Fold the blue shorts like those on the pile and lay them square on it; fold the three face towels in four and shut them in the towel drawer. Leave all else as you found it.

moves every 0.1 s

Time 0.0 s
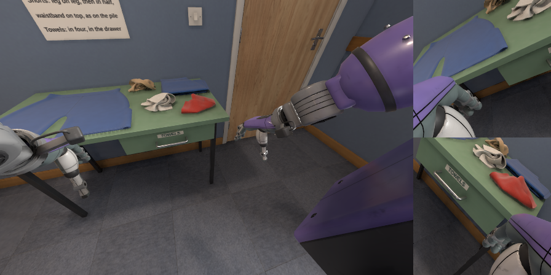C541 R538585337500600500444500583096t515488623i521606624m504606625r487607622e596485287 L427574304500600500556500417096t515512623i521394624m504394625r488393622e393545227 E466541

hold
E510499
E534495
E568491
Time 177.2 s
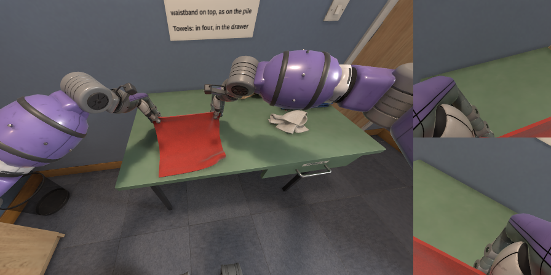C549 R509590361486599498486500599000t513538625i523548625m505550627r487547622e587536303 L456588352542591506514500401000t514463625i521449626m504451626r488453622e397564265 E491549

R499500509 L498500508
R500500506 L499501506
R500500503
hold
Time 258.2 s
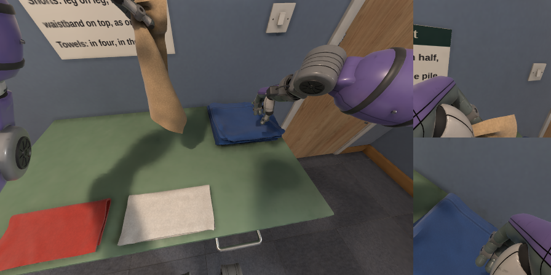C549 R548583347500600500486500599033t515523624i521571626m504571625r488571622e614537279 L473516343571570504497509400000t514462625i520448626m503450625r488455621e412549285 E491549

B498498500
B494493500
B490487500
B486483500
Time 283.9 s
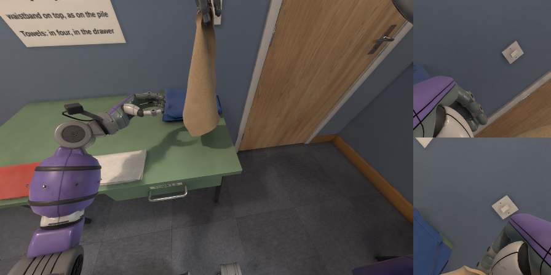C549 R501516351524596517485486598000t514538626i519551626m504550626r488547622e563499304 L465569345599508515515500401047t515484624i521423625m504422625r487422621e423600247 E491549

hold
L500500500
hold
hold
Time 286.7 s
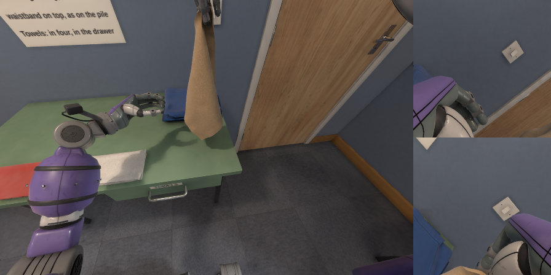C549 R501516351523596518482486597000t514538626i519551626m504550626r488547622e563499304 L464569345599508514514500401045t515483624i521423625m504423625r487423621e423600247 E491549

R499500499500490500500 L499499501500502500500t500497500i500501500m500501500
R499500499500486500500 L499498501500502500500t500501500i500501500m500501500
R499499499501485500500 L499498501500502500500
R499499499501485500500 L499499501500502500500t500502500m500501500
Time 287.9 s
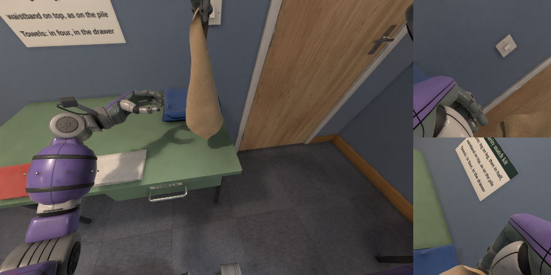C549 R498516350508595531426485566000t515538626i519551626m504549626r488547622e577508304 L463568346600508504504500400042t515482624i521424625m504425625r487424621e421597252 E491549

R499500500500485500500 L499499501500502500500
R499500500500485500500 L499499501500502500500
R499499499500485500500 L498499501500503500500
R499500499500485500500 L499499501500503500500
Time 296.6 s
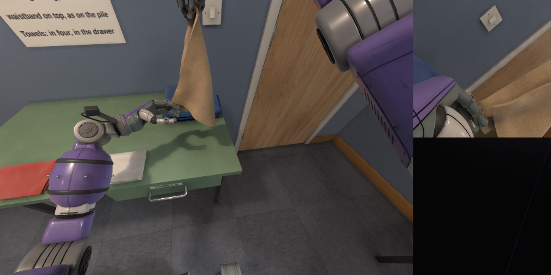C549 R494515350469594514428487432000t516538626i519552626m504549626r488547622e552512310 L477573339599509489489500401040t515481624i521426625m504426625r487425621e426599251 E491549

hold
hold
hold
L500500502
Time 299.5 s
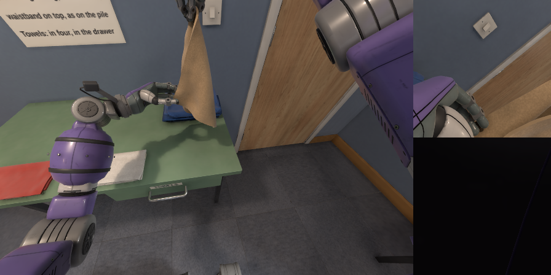C549 R494515350469594514428487432000t516538626i519552626m504549626r488547622e552512310 L479562347599509489489500401033t515477624i521429625m504430625r487429621e426594261 E491549

L500499499t500496500i500504500m500505500r500505500
Lt500496500i500504500m500505500r500505500
L500500500t500496500i500504500m500505500r500505500
Lt500496500i500504500m500505500r500505500
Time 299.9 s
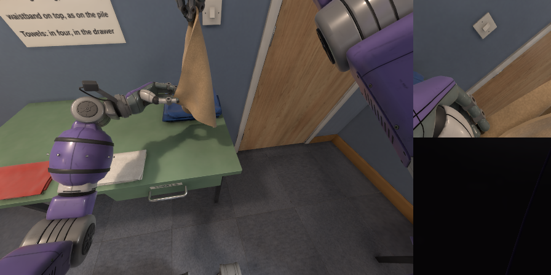C549 R494515350469594514428487432000t516538626i519552626m504549626r488547622e552512310 L479562346599509489489500401023t515473624i521434625m504436625r487435621e426594261 E491549

Lt500496500i500504500m500505500r500505500
Lt500496500i500504500m500505500r500505500
Lt500496500i500504500m500505500r500505500
Lt500496500i500504500m500505500r500505500
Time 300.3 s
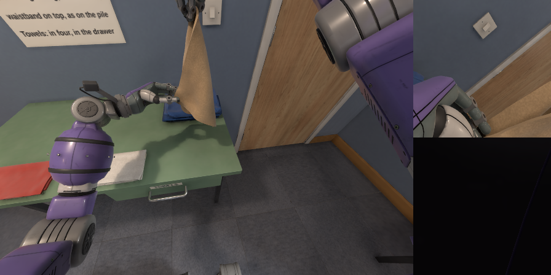C549 R494515350469594514428487432000t516538626i519552626m504549626r488547622e552512310 L479562346599509489489500401014t515469624i521438625m504442625r487441622e426594261 E491549

Lt500496500i500505500m500505500r500505500
Lt500495500i500505500m500505500r500505500
Lt500495500i500505500m500505500r500505500
Lt500495500i500505500m500505500r500505500
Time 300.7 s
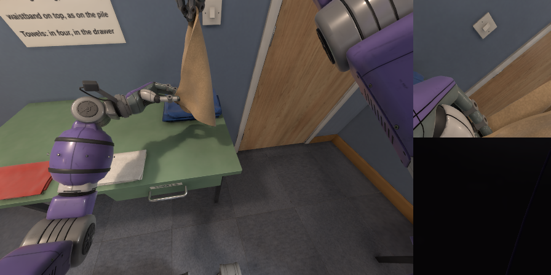C549 R494515350469594514428487432000t516538626i519552626m504549626r488547622e552512310 L479562346599509489489500401003t515464625i521444625m504448626r487447622e426594261 E491549

Lt500495500i500505500m500506500r500505500
Lt500493499i500506499r500505500
Li500507499
Lt500496498
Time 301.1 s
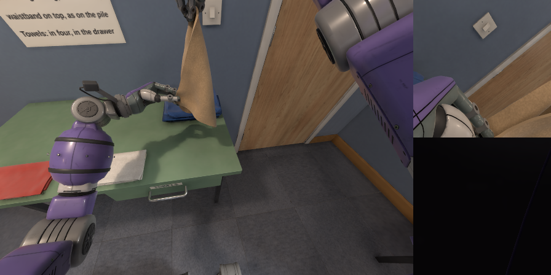C549 R494515350469594514428487432000t516538626i519552626m504549626r488547622e552512310 L479562346599509489489500401001t515464626i521447626m503450627r487453622e426594261 E491549

Lt500491498i499504499m501505498
Lt501483495i499506497m501506497
Lt502476492i499509496m501507496
Lt502475491i499511495m501508495
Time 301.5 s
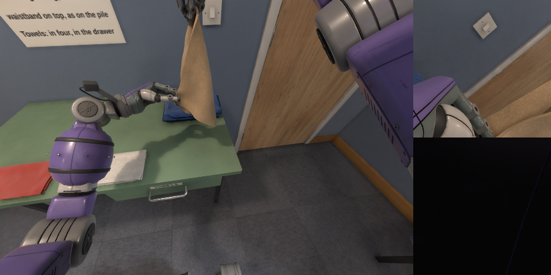C549 R494515350469594514428487432000t516538626i519552626m504549626r488547622e552512310 L479562346599509489489500401000t515464626i521448626m504450627r487453622e426594261 E491549

hold
hold
L500500499
hold
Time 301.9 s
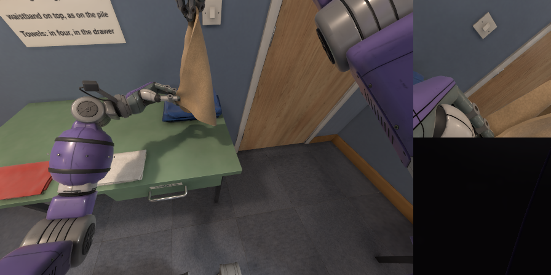C549 R494515350469594514428487432000t516538626i519552626m504549626r488547622e552512310 L479562346599509489489500401000t515463626i521448626m505450627r487453622e426594261 E491549

L500500499
L501500499
hold
L501499499
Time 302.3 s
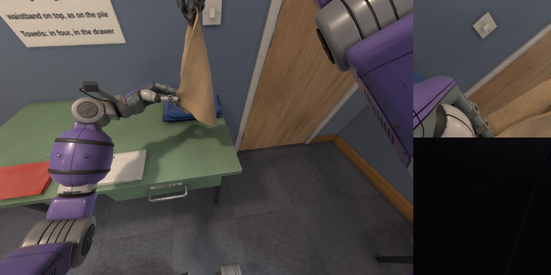C549 R494515350469594514428487432000t516538626i519552626m504549626r488547622e552512310 L479562346599509489489500401000t515463626i521448626m505450627r487453622e426594261 E491549

hold
L500500499
L500500499
hold
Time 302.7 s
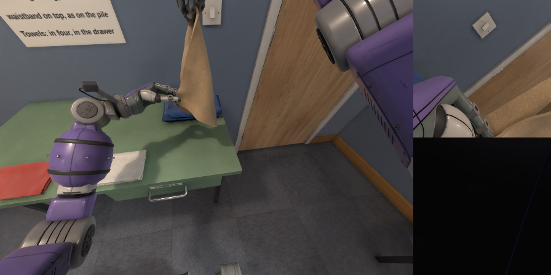C549 R494515350469594514428487432000t516538626i519552626m504549626r488547622e552512310 L479562345599509489489500401000t515463626i521448626m505450627r487453622e426594261 E491549

L500500499
L501500499
hold
hold
L500500499
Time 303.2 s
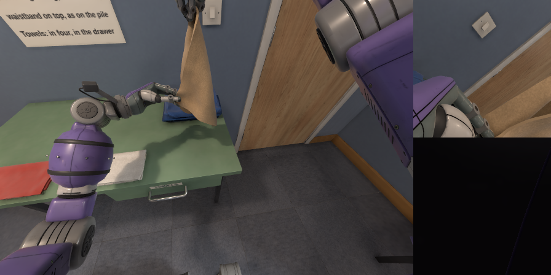C549 R494515350469594514428487432000t516538626i519552626m504549626r488547622e552512310 L479562345599509489489500401000t515463626i521448626m505450627r487453622e426594261 E491549

hold
hold
hold
hold
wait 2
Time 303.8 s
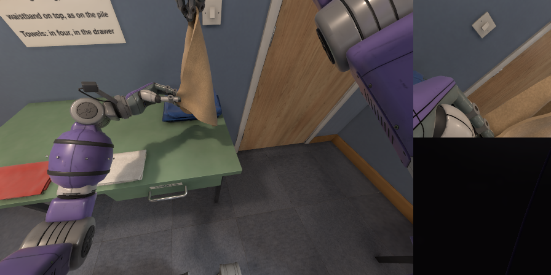C549 R494515350469594514428487432000t516538626i519552626m504549626r488547622e552512310 L479562345599509489489500401000t515463626i521448626m505450627r487453622e426594260 E491549

R501500500499503500500 L498498499500500502500
R501501499499507499500e512504500 L496497499501499503500
R502502498498512498500 L494496498501498505500
R503503497498515498500 L493495496500498507500
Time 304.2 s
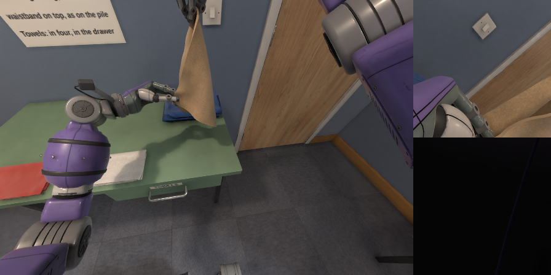C549 R494515349473595515421487440000t516538626i519551626m504549626r488547622e557514310 L478561344599513490490500400000t515463626i521448626m505449627r487453622e424593260 E491549

R504504498498517498500 L492494496500498508500
R504504499497517498500 L492493497501499508500
R503503498497516498500e520502496 L492494497501499507500
R503504498497516498500 L492494497501498507500
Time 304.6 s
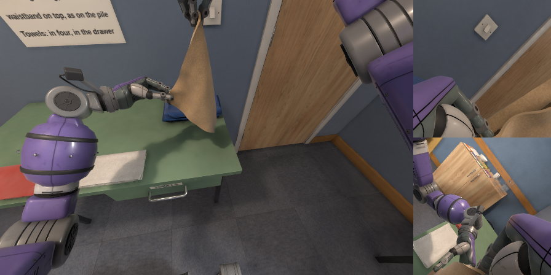C549 R496517349480596518408488462000t516538626i519551626m504549626r488547622e566516309 L474559343597525493492500400000t515463626i521448626m505449627r487453622e418590261 E491549

R504504498497516498500 L493494497500498508500
R504505498497517498500 L493493497500498508500
R503504499497516499500 L493494497500498508500
R504505499497516499500 L494493496501498508500
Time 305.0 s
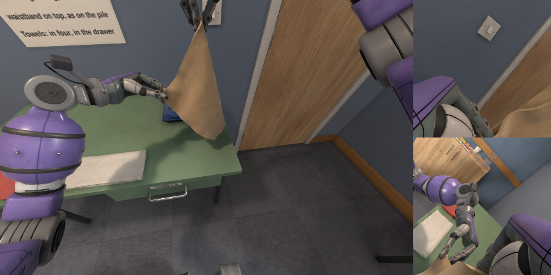C549 R498519348487598517401489487000t516538626i519551626m504549626r488547622e572517308 L471556342593536496496500400000t515463626i521448626m505449627r487453622e413586261 E491549

R504505498497517499500 L494493497500498508500
R504505498497517499500 L495493497500499508500
R504505498497516500500 L495493497500499508500
R504505498497516500500 L496493497500498508500
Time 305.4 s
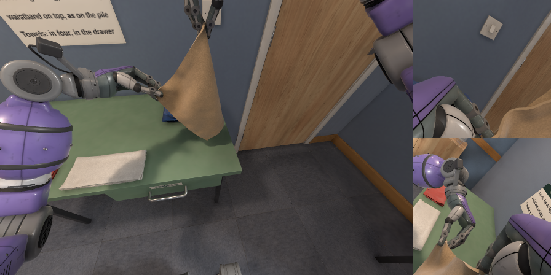C549 R500522347493599515401491513000t516538626i519551626m504549626r488547622e578518306 L468554341588547498498500400000t515463626i521448626m505449627r487453622e409582263 E491549

R505505499497516500500 L496493497500498508500
R505505499497516501500e512497494 L497493497500498508500
R505506498497517501500 L497493497500498508500
R505505498497517501500 L497492497500499508500
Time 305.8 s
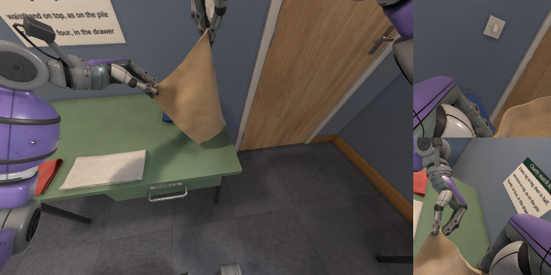C549 R502524346495599512408491538000t516538626i519551626m504549626r488547622e583517304 L466551339582557501502500400000t515463626i521448626m505449627r487453622e406577265 E491549

R505506498497516501500 L497492497500499508500
R505507499497516501500 L497492497500498508500
R505507499497517502500 L497492497500498509500
R505506498497517502500 L498492498499498509500
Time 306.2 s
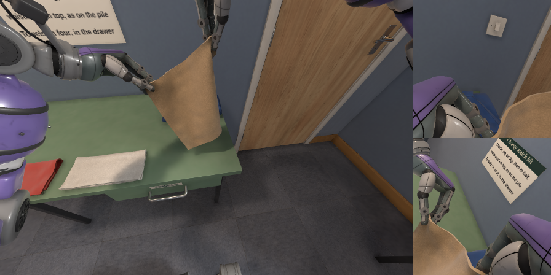C549 R504527345496600508420491560000t515538626i519551626m504549626r488547622e586517302 L465548338574568503504500400000t515463626i521448626m505449627r487453622e404571268 E491549

R506506498497516502500 L498492498499498508500
R505507498497516502500 L498492497500498508500
R506508498496517502500 L498492497500498508500
R506507498496516502500 L498492497499498508500
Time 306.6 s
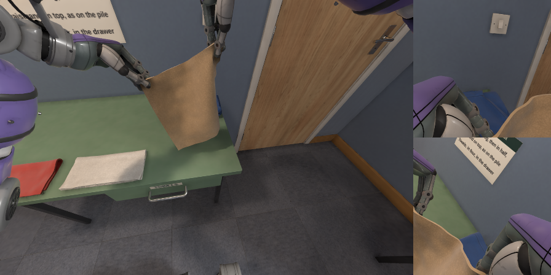C549 R507530344494600505438493578000t515538626i519551626m504549626r488547622e588517301 L464545337565576505507500400000t515463626i521448626m505449627r487453622e403565271 E491549

R506508499496516502500e504497497 L498491497499498509500
R506508499496516502500e504497497 L499491498499498509500
R506508498497516502500e503499498 L500491498499498508500
R506509498497516502500e502501499 L500491497499498508500
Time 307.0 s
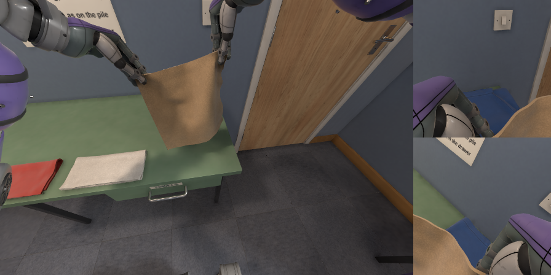C549 R509534343491600501459496591000t515538626i519551626m504549626r488547622e590517300 L463541336554584505511500401000t515463626i521448626m505449627r487453622e403558275 E491549

R506508498496516503500e502501499 L500491497499497508500
R506508498496516503500e502500499 L500492498499497508500e499481507
R505507498497513502500 L500493498499498507500e497481504
R503505499498509501500 L499494498499499505500e497485502
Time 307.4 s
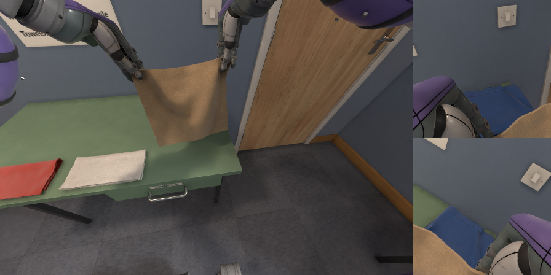C549 R511537342487599498481499598000t515538626i519551626m504549626r488547622e590517299 L462538335544590506515500401000t515463626i521448626m505449627r487453622e402550278 E491549

R501502500499505501500 Le499492501
R500501500
hold
hold
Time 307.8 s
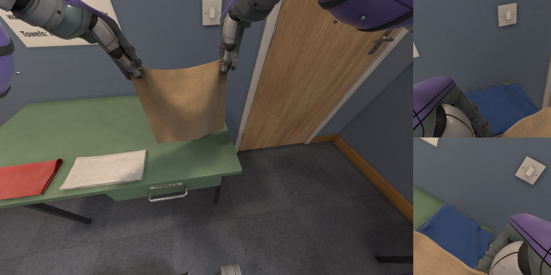C549 R512538342486599498486500599000t515538626i519551626m504549626r488547622e591517299 L462537335542590506515500401000t515463626i521448626m505449627r487453622e402549278 E491549

hold
hold
hold
hold
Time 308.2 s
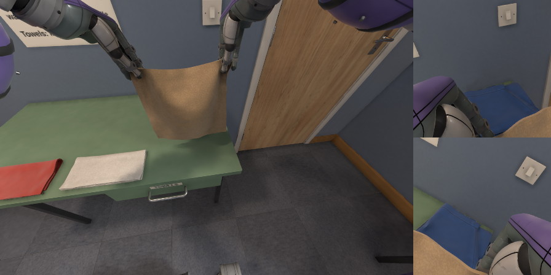C549 R512538342486599498486500599000t515538626i519551626m504549626r488547622e591517299 L462537335542590506515500401000t515463626i521448626m505449627r487453622e402549278 E491549

hold
hold
hold
hold
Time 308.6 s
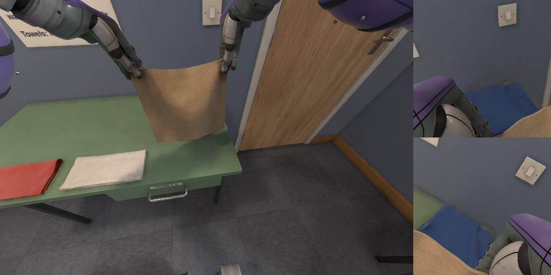C549 R512538342486599498486500599000t515538626i519551626m504549626r488547622e591517299 L462537335542590506515500401000t515463626i521448626m505449627r487453622e402549278 E491549

hold
hold
hold
hold
